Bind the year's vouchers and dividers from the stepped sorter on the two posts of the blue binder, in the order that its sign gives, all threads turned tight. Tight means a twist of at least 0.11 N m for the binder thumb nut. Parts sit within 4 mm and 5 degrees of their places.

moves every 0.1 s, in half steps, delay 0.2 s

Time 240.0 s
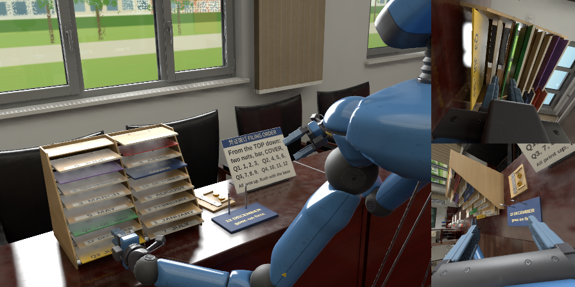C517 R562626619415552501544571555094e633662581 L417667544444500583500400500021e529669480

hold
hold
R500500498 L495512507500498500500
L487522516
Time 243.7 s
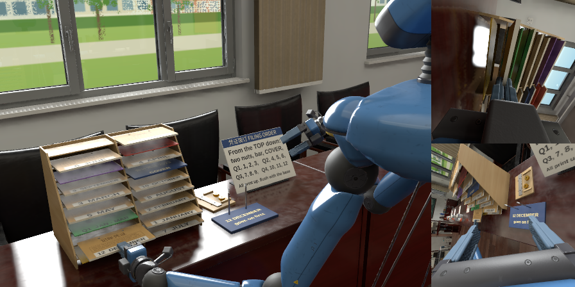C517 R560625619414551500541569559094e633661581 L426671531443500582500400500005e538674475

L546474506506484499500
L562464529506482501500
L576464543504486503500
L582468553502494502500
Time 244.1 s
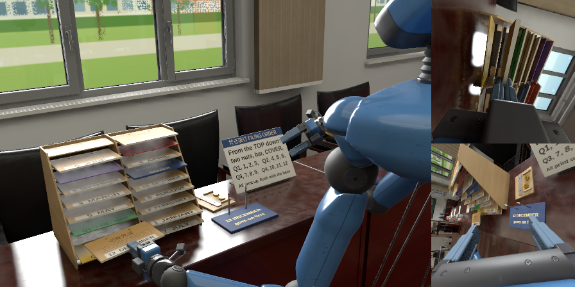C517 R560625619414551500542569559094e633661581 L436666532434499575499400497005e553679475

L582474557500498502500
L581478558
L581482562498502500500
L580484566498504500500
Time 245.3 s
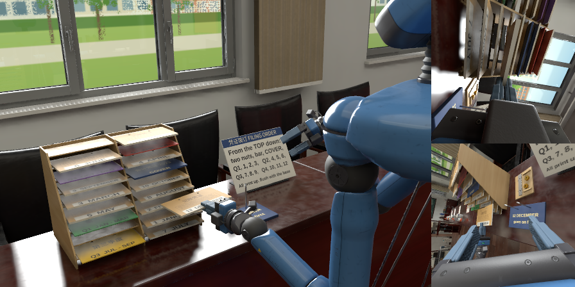C517 R560625619414551500541569559094e633661581 L490655573437500577500400500005e575681469

L580494566500506500500
L580496566500506500500
L582496567500506500500
L580500564500506500500
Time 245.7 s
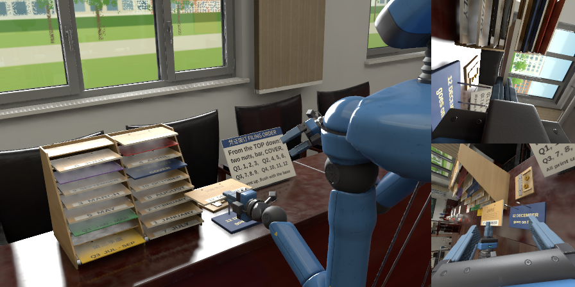C517 R560625619414551500542569559094e633661581 L511654590441501581499400501005e573681472

L573504557502506502500
L561508547
L536516528500502500500
L512522510
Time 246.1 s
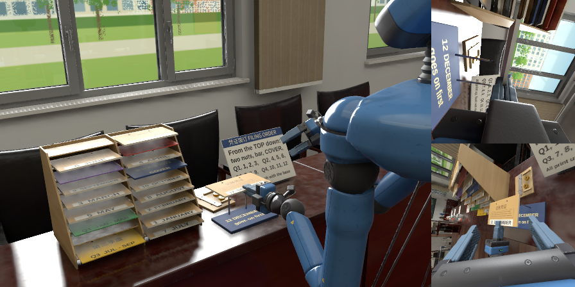C517 R560625619414551500541569559094e633661581 L526655602443500582500400500005e572681478

L502514500
hold
hold
hold
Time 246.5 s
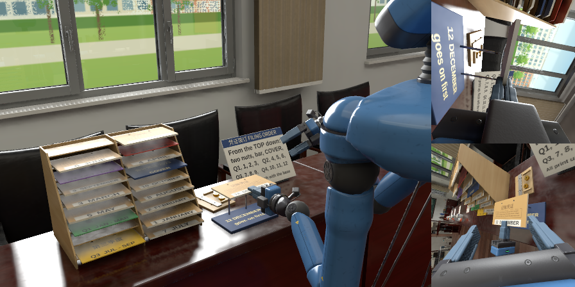C517 R560625619414551500541569559094e633661581 L527658602443501582500400501005e572681478

L503506496502502500500
L503514494
L503520496502502500500
L500524498
L500532500
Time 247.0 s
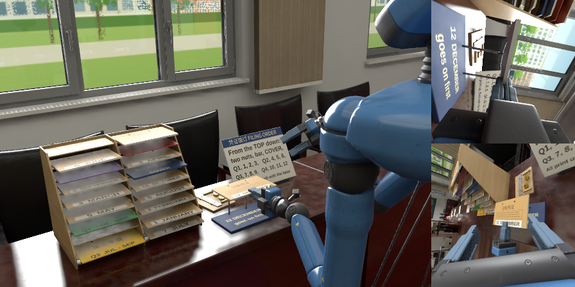C517 R560625619414551500541569559094e633661581 L527661602445500583500400500005e572681477

L500540500
L500552500
L500560500498500500500
L500554500492500497500
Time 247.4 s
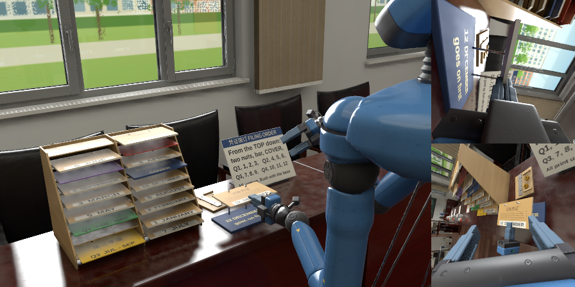C517 R560625619414551500541569559094e633661581 L527670602445500583500400499005e572681475

L500542500487500492500
L500528500488500490500
L500518500489500492500
L500508500
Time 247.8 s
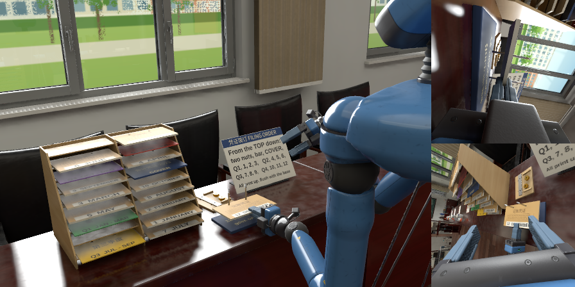C517 R560625619414551500541569559094e633661581 L527680602445507583496400506005e572681475

hold
hold
L500498500500500500524
hold
hold
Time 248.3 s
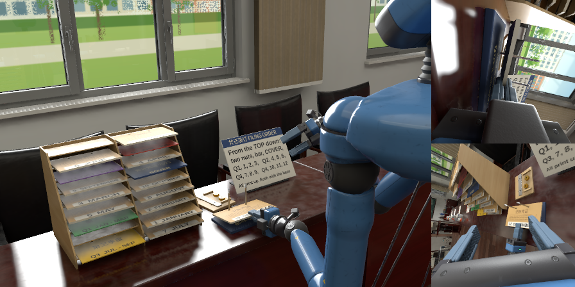C517 R560625619414551500541569559094e633661581 L527682602445512583493401510005e572681475

hold
hold
hold
hold
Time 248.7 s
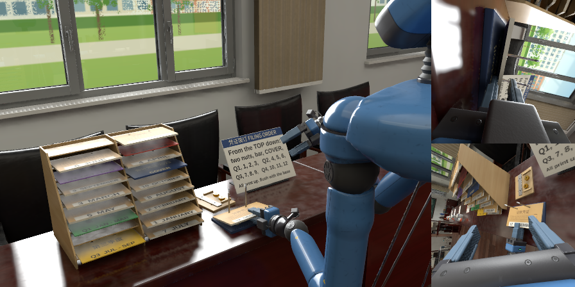C517 R560625619414551500541569559094e633661581 L527681602445512583493401510030e572681475

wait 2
L508500487
L519498473
L524496466
L521490463500500500491
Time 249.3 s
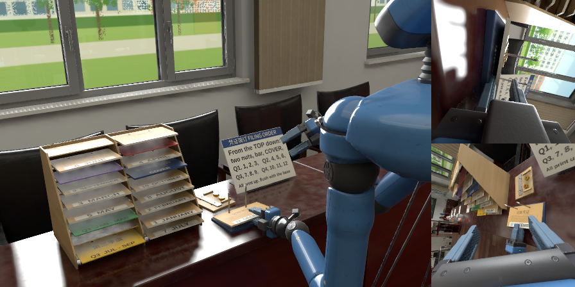C517 R560625619414551500541569559094e633661581 L530681598445512583493401510030e573681472

L497470467502498500500
L470448475
L445434487502496502500
L430428496502496502500
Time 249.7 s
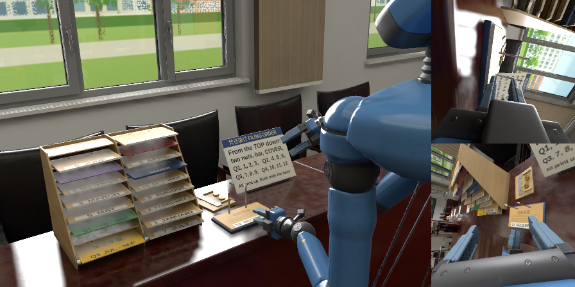C517 R560625619414551500541569559094e633661581 L527673592444511582493401509021e574681466

L422428503504496503500
L420428507504496503500
L419428509504496503500
L421430509504496503500
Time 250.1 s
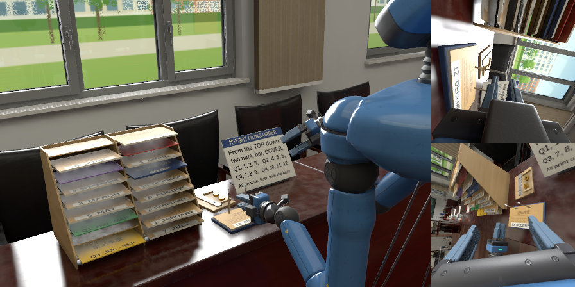C517 R560625619414551500541569559094e633661581 L509657593442508581495400506021e572681474

L421432509
L419432509502498500500
L419432511504498503500
L421432511504500503500
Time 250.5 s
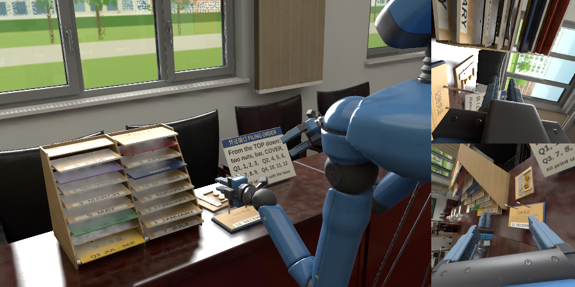C517 R560625619414551500541569559094e633661581 L494644595440506580496400505021e564679488

L421432509
L419434509502500502500
L419434511504500503500
L421432511
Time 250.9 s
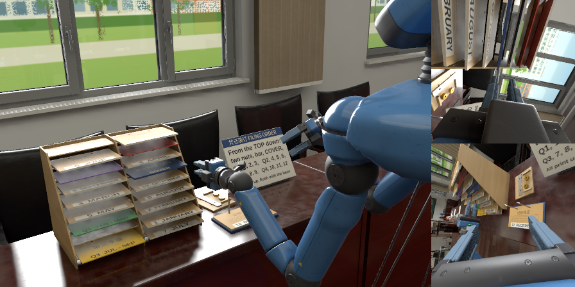C517 R560625619414551500541569559094e633661581 L476629597440504580498400503021e551673499

L421432509502502502500
L421434509502502502500
L425438510502502502500
L434442509
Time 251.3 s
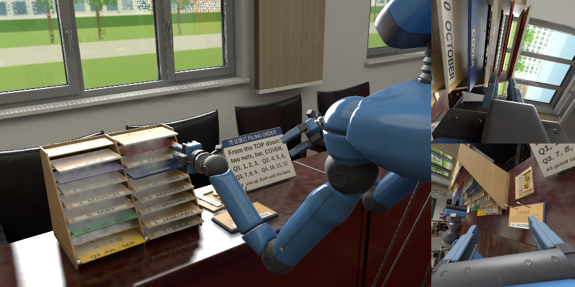C517 R560625619414551500541569559094e633661581 L455612600442501581499400501021e536664509

L450456506502500500500
L467470503502500500500
L484484501
hold
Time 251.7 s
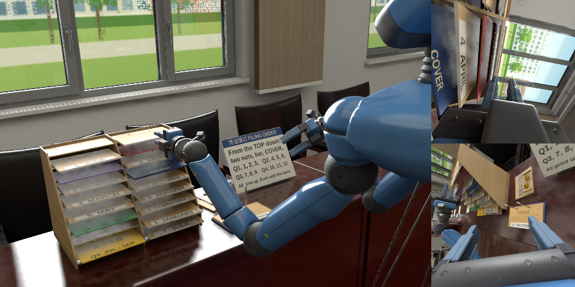C517 R560625619414551500541569559094e633661581 L445603602442500582500400500021e526655513

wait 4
L502500498
hold
hold
L500500500
